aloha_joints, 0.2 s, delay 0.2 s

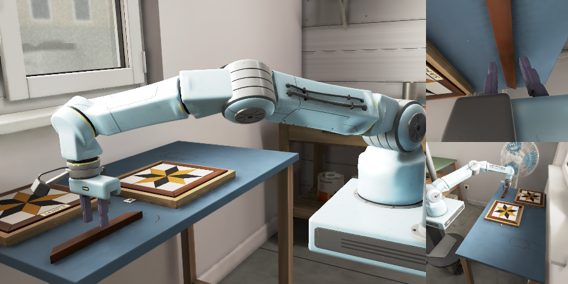R joints -65 72 -57 51 26 93 86, 534 500 821, 0 0 -100, -100 0 0, 35. Torso joints 441. Camera -136 1040 1146, 54 -81 -22, -84 -55 -4
[-1.143, 1.252, -0.990, 0.897, 0.462, 1.623, 1.498, 0.49, 0.441]

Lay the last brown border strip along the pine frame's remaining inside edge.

[-1.144, 1.258, -0.986, 0.907, 0.470, 1.609, 1.499, 0.49, 0.441]
